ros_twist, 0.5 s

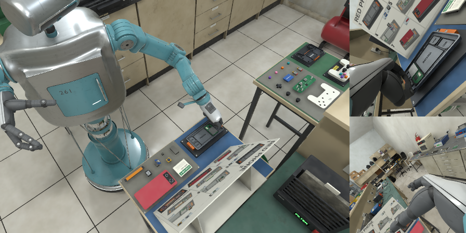R 448 -68 428, 47 85 -23, 84 -51 -19, 96, tips 15 -12 123, 21 106 124, 4 106 125. L 408 500 21, -3 26 -96, -96 -29 -5, 0, tips 17 -40 105, 20 -51 106, 7 -44 71. Base. Camera 907 107 930, -54 22 -81, 40 91 -2

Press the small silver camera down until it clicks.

right_twist: {linear: {x: 0.000, y: 0.000, z: 0.000}, angular: {x: 0.00, y: 0.00, z: 0.00}}
right_gripper: {position: 0.096}
right_thumb: {thumb_x: 0.000, thumb_y: 0.000, thumb_z: 0.000}
right_index: {index_x: 0.000, index_y: 0.000, index_z: 0.000}
right_middle: {middle_x: 0.000, middle_y: 0.000, middle_z: 0.000}
left_twist: {linear: {x: 0.000, y: 0.000, z: -0.013}, angular: {x: 0.00, y: 0.00, z: 0.00}}
left_gripper: {position: 0.000}
left_thumb: {thumb_x: 0.000, thumb_y: 0.000, thumb_z: 0.000}
left_index: {index_x: 0.000, index_y: 0.000, index_z: 0.000}
left_middle: {middle_x: 0.000, middle_y: 0.000, middle_z: -0.010}
cmd_vel: {linear: {x: 0.000, y: 0.000}, angular: {z: 0.000}}
